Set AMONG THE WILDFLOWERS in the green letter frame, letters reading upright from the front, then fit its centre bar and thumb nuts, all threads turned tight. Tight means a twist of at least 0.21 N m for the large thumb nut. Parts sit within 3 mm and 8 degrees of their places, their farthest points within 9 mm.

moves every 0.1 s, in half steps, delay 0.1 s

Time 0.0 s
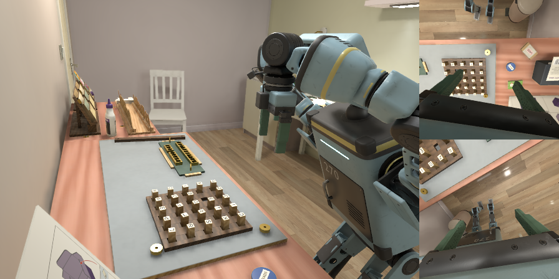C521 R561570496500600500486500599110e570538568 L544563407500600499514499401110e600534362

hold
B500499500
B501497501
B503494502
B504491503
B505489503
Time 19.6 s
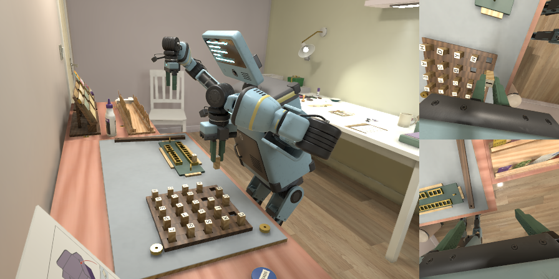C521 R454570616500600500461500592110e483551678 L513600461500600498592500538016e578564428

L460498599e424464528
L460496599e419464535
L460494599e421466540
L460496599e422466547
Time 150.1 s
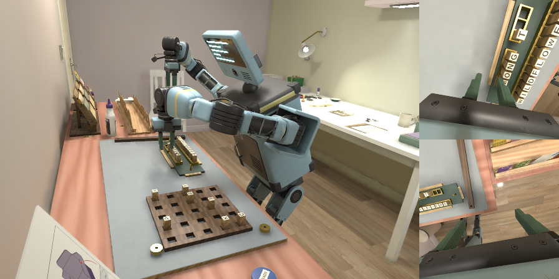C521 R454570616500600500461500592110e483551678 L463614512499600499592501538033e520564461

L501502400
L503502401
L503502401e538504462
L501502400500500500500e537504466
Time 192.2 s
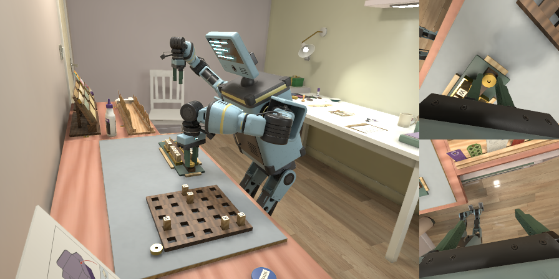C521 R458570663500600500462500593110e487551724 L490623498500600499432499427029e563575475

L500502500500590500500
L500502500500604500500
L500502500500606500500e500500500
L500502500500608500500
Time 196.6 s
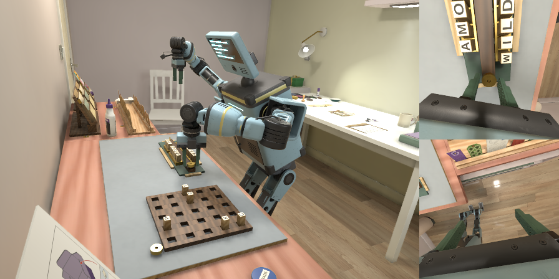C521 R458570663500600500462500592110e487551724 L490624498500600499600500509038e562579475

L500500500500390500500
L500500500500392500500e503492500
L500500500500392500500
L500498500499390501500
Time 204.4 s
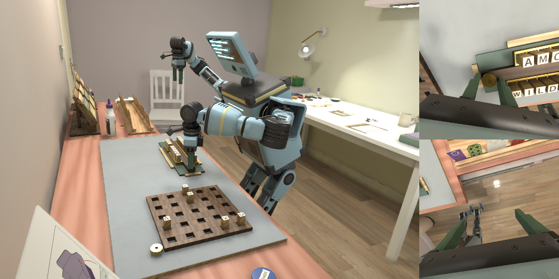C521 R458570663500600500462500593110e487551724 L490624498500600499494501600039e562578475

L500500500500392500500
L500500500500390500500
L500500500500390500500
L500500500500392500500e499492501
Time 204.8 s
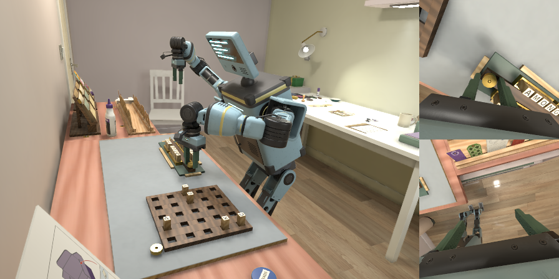C521 R458570663500600500462500592110e487551724 L490624498500600499423501563039e563577475

L500500500499392501500
L500500500499392501500
L500500500500390500500
L500500500500390500500
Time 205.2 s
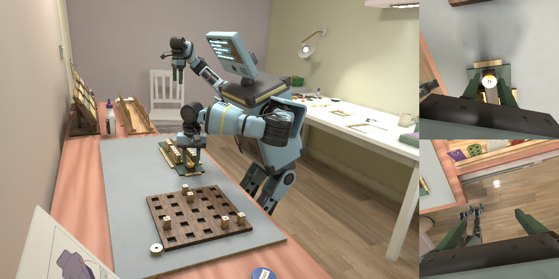C521 R458570663500600500462500592110e487551724 L490624498500600499400500497039e563577475

L500500500500392500500e503494500
L500500500500398500500
L500498500500436500500
L500500500500478500500
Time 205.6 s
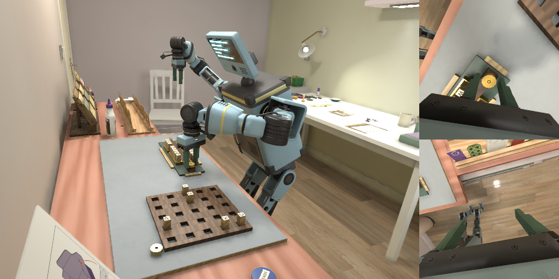C521 R458570663500600500462500592110e487551724 L490624498500600499437499422039e563576475

hold
L500500500500500500461
hold
hold
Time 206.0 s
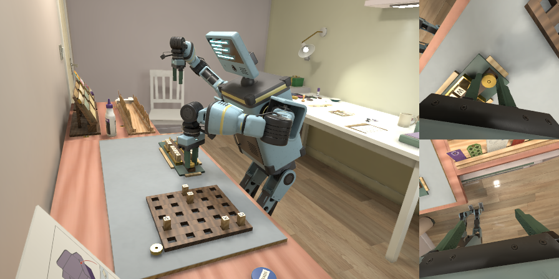C521 R458570663500600500462500592110e487551724 L490624498500600499441499420029e563576475

hold
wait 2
L500502500500546500500
L500502500500592500500e500500500
L500502500500608500500
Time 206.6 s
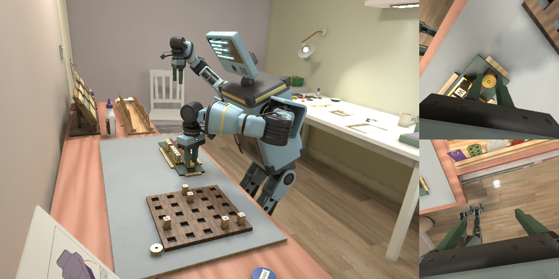C521 R458570663500600500462500592110e487551724 L490624498500600499430499428028e563576475

L500502500500608500500
L500502500501610499500
L501502501501610499500e500500500
L501502501500608500500
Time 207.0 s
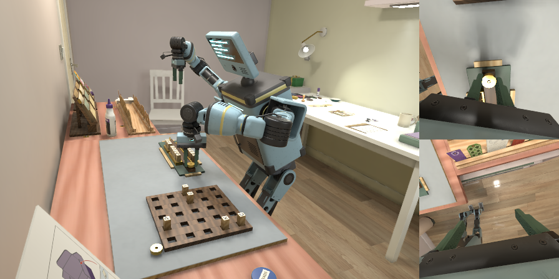C521 R458570663500600500462500592110e487551724 L490624498500600499400500502028e563577475

L501502501500608500500
L501502501500610500500
L503502500499610499500
L503502500499610499500e500500500
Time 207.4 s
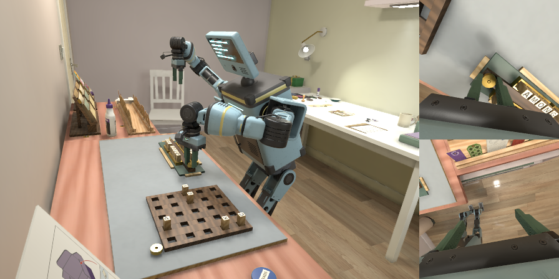C521 R458570663500600500462500592110e487551724 L490624498500600499426500567028e563578475

L503502500499608499500
L503502500499608499500
L503502500499610499500
L503502500499610499500e500500500
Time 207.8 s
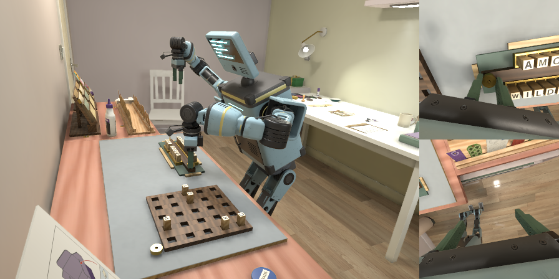C521 R458570663500600500462500593110e487551725 L490624498500600499509501600028e562578475

L503502497500608500500
L503502497500608500500
L503502497499608499500
L503502497499608499500e500500500
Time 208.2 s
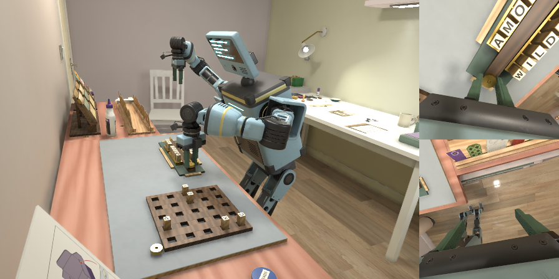C521 R458570663500600500462500593110e487551725 L490624498500600499579501561028e562579475

L503502497500610500500
L503502497500610500500
L500502497500608500500
L500502497500608500500e500498500
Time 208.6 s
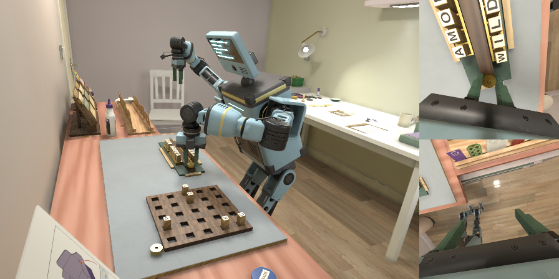C521 R458570663500600500462500592110e487551725 L490624498500600499598500483028e562580475

L500502497500608500500
L500502497500608500500
L500502497500610500500
L500502497500610500500e504500499
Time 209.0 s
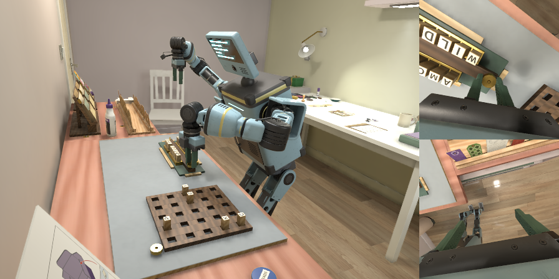C521 R458570663500600500462500592110e487551724 L490624498500600499555499416028e562580475

L499502499500602500500
L499502499500562500500
L500502500500522500511
hold
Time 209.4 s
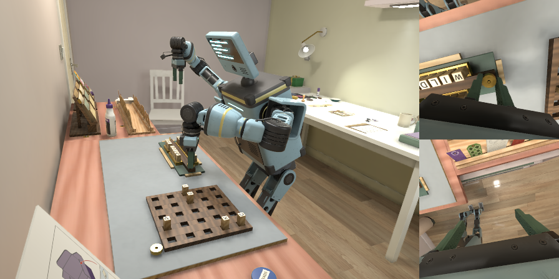C521 R458570663500600500462500592110e487551724 L490624498500600499490499401028e562581475

hold
hold
L500500500500492500500
L499500499500454500500
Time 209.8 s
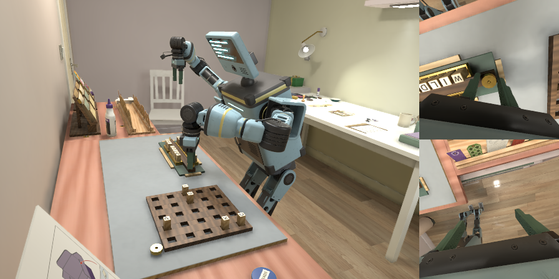C521 R458570663500600500462500592110e487551724 L490624498500600499489499401039e562581475

L499500499500414500500
L500500500500396500500
L501500501500392500500e503492500
L500500500500390500500
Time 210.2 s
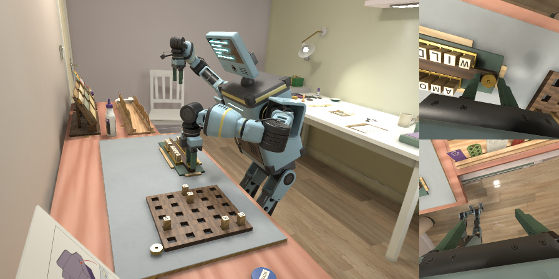C521 R458570663500600500462500592110e487551724 L490624498500600499550499413039e562581475

L500500500500390500500
L500502500500392500500
L500500500499392501500
L500498500499392501500e503490500
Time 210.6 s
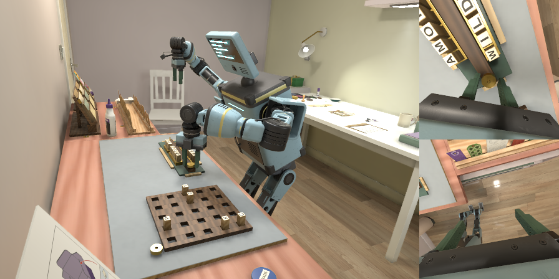C521 R458570663500600500462500592110e487551724 L490625498500600499597499478039e562580475

L500500500500390500500
L500500500500390500500
L500500500500392500500
L500500500500392500500
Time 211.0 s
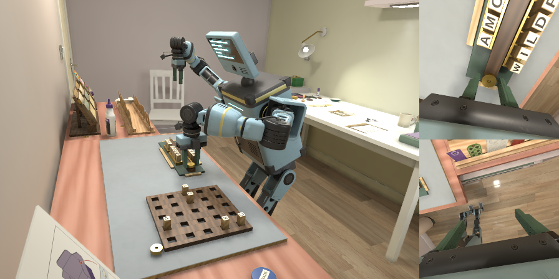C521 R458570663500600500462500593110e487551724 L490624498500600499582500557039e562579475

L500500500500390500500e503492500
L500500500499392501500
L500498500499392501500
L500500500500392500500
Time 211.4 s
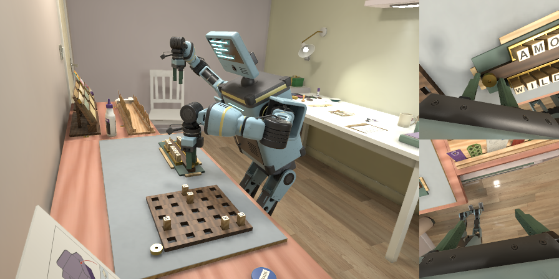C521 R458570663500600500462500592110e487551724 L490624498500600499515501599039e563578475

L500500500500390500500
L500502500500390500500e503492500
L500500500500392500500
L500498500500392500500
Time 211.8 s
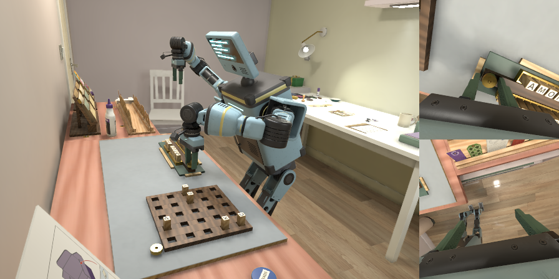C521 R458570663500600500462500592110e487551724 L490625498500600499438501578039e563578475

L500500500500390500500
L500502500500390500500
L500500500500392500500e499492501
L500500500500392500500
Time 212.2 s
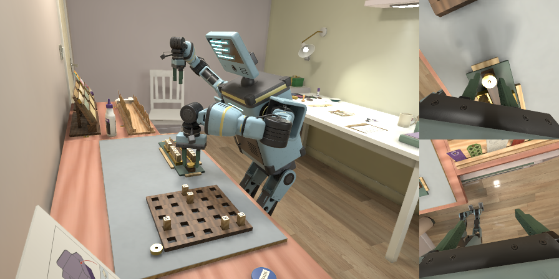C521 R458570663500600500462500592110e487551724 L490625498500600499400500507039e563577475

L500500500500390500500
L500500500500390500500
L500500500500398500500
L500500500500438500500e499492501
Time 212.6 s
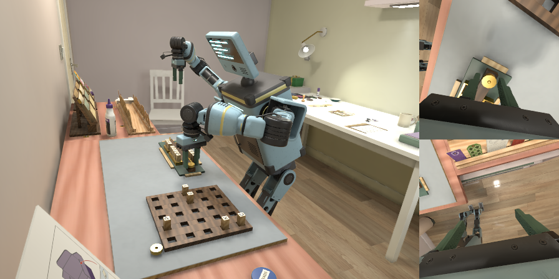C521 R458570663500600500462500592110e487551724 L490624498500600499426499432039e563577475

L500500500500478500500
hold
L500500500500500500461
hold
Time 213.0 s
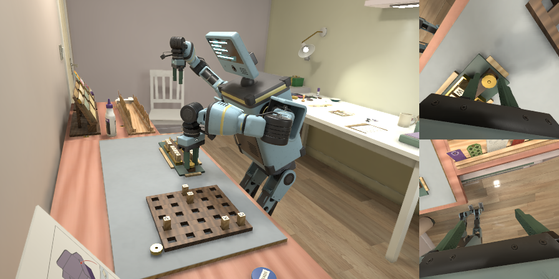C521 R458570663500600500462500593110e487551724 L490624498500600499440499420038e563576475

hold
hold
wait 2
L500500500500546500500
L500500500500592500500
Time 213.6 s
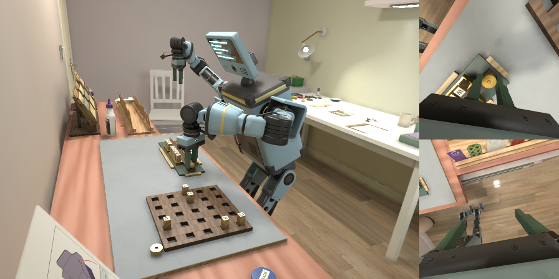C521 R458570663500600500462500592110e487551724 L490624498500600499437499422029e563576475

L500500500500608500500
L500500500500608500500e500500500
L500500500500608500500
L500500500500610500500
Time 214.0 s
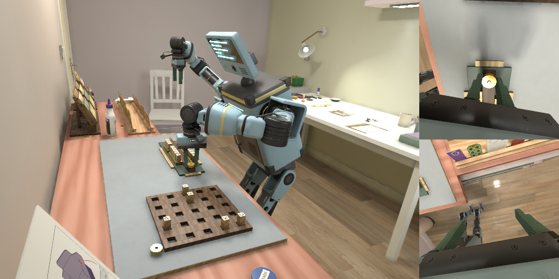C521 R458570663500600500462500592110e487551724 L490624498500600499400500492029e563577475

L500500500500610500500
L501500501500610500500e500500500
L501500501500610500500
L500500500500500500500
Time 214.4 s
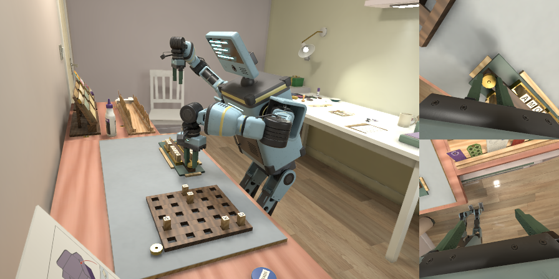C521 R458570663500600500462500592110e487551724 L490624498500600499419500559028e563577475

hold
hold
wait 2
L500500500500498500500
L500500500500504500500
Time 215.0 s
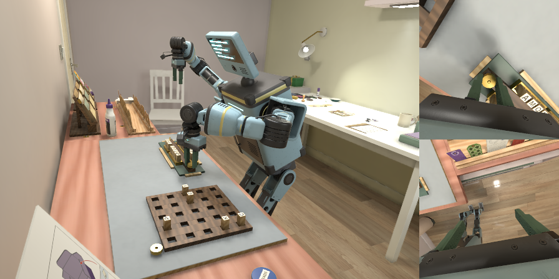C521 R458570663500600500462500592110e487551724 L490624498500600499420500560027e563578475

L500500500500510500500
L500500500500512500500
hold
hold
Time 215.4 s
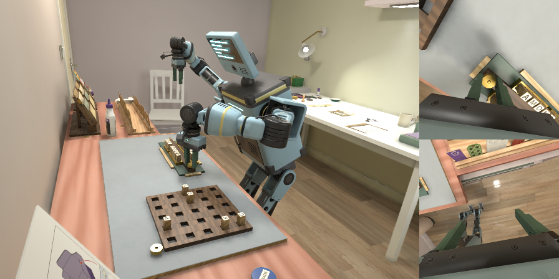C521 R458570663500600500462500592110e487551724 L490624498500600499422500562028e563578475

L500500500500506500512
hold
hold
hold
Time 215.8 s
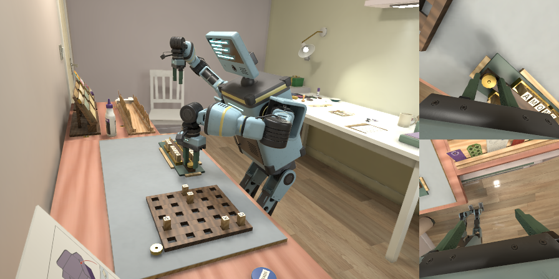C521 R458570663500600500462500593110e487551724 L490624498500600499423500564040e563578475

L500498500
L500486500
L500470500
L500454500
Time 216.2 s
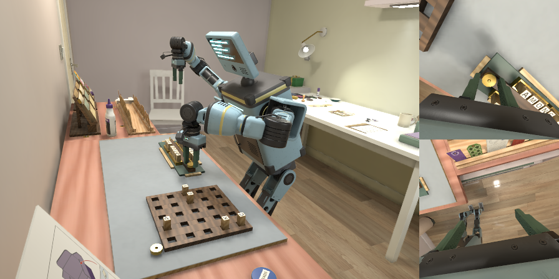C521 R458570663500600500462500592110e487551724 L490622498500600499424501564040e562577475

L500448500
L500454500
L500468500
L500482500
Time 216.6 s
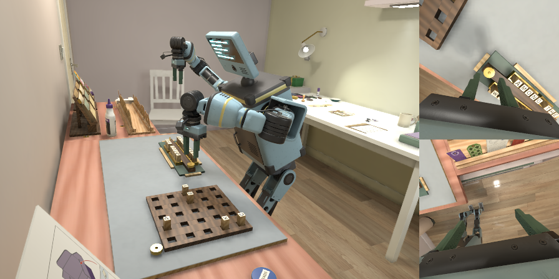C521 R458570663500600500462500592110e487551724 L490612498500600499424500564040e562574476

hold
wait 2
B500501499
B501505495
B502510489
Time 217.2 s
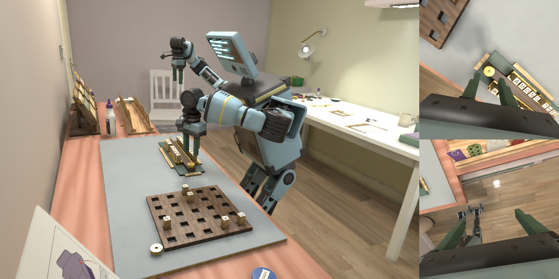C521 R458570663500600500462500593110e487551724 L490611498500600499424501565040e561573476

B502516484
B503521479
B504526475
B505529471
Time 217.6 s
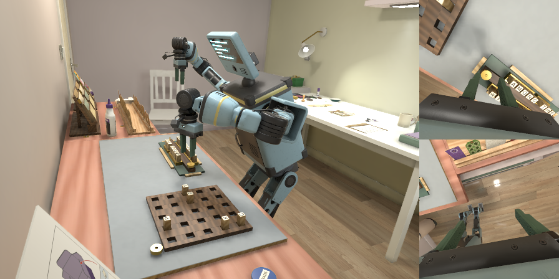C521 R461570663500600500466500594110e494551722 L486611496500600499427501568040e556573470

B505531468
B505534465
B506535464
B506536464
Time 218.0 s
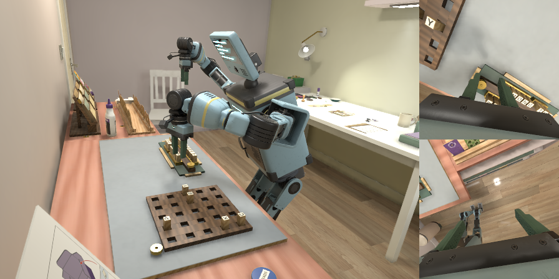C521 R469570660500600500476500597110e507551716 L478611491500600499434501575040e545573459

B506535464
B506534465
B505532468
B504529471
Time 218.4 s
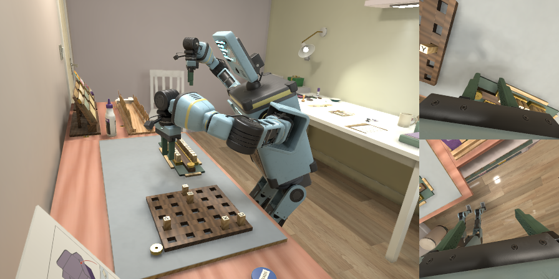C521 R478570656500600500486500599110e521551708 L468611487500600499442501582040e531573448

B504525474
B504521478
B503517483
B501512488
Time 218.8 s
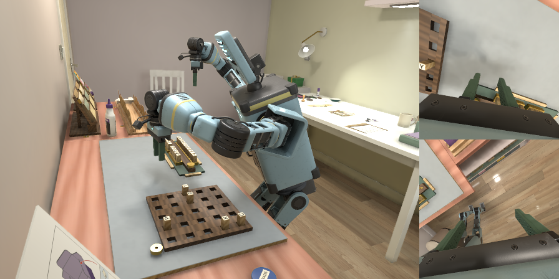C521 R484570652500600500494500600110e531551700 L460611485500600499449500586040e520573441

B500506494
hold
hold
hold
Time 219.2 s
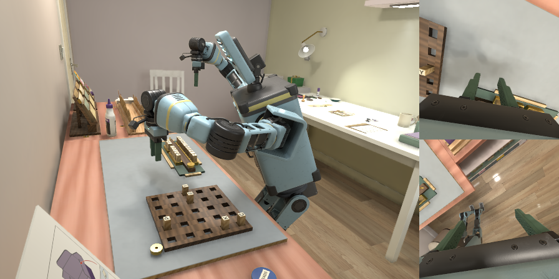C521 R486570651500600500497500600110e534551698 L458611484500600499451500587040e517573439

hold
hold
hold
hold
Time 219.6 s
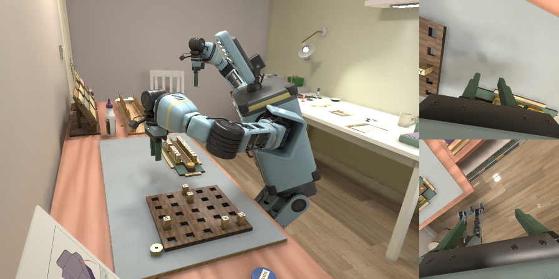C521 R485570651500600500497500600110e534551698 L458611485500600499451500587040e517573439

L504502479
L507504453
L514506426500502500500
L517508409
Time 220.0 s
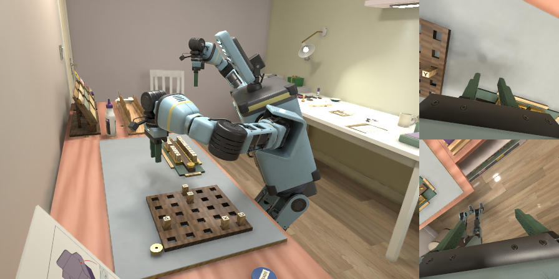C521 R485570651500600500497500600110e534551698 L459611480500600499451501587040e520574437

L518510400500504500500
L518510397500504500500
L518510397500504500500
L520510398500506500500
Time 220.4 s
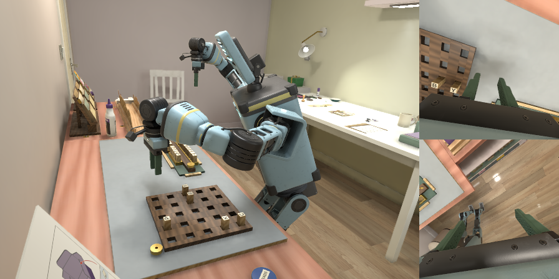C521 R485570651500600500497500600110e534551698 L463613459500600499453500588040e531578430

L520508398500506500500e542502480
L518508397500506500506
L518508397499506501500
L520510395497506500500
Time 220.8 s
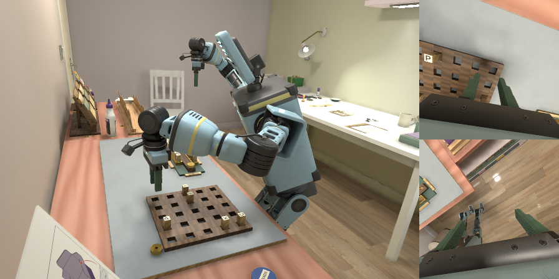C521 R485570651500600500497500600110e534551698 L467615436500600500457500590046e540579425

L518510397499506499500
L518510397500506500500
L520510398500506500500
L520510398
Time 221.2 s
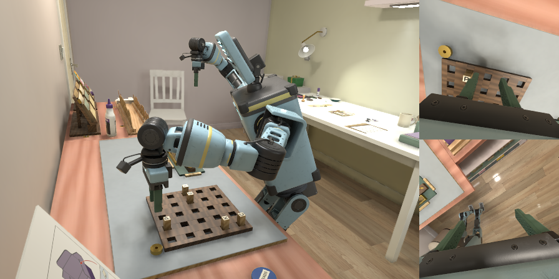C521 R485570651500600500497500600110e534551698 L471617414500600500461500592046e544581424

L518512402497504500500
L516518411
L511522435499502501500
L506524463
